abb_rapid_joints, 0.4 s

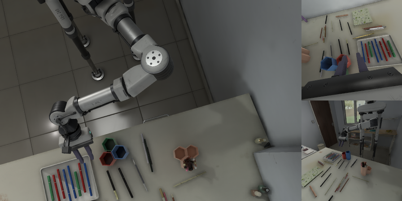R joints -17 103 98 118 127 82 -100, 726 -300 172, 70 -8 -71, -12 -99 0, 29. Torso joints 600. Camera 832 -69 1258, -17 8 -98, 45 89 -1
MoveAbsJ [-17.3,103.3,98.1,117.5,127.2,81.8,-100.2], vmax, fine, tool0;
g_MoveTo 28.5;
Set_torso [599.7];

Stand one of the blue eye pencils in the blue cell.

MoveAbsJ [-9.5,96.5,105.8,111.4,136.7,78.5,-102.4], vmax, fine, tool0;
g_MoveTo 15.8;
